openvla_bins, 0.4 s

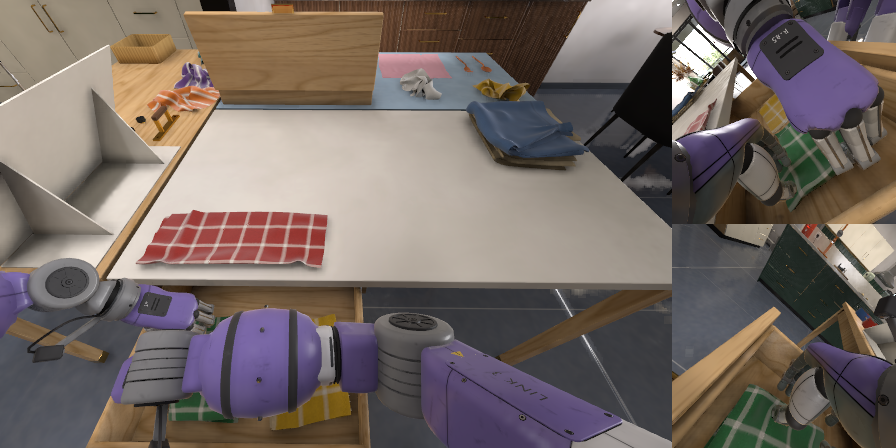R -289 287 455, 5 55 83, -100 4 4, 21, tips 15 28 124, 21 64 125, 4 65 125, -13 65 122. L -290 210 517, -7 56 83, -100 -4 -6, 21, tips 15 -29 124, 21 -65 125, 4 -65 125, -13 -65 122. Base. Head 0 50. Camera 1252, 0 -64 -77

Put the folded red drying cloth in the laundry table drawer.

137 100 96 124 124 131 67 128 127 128 128 130 128 128 130 128 128 130 128 137 101 97 126 129 127 66 128 130 127 128 126 128 128 126 128 128 126 128 128 128 128 128 128
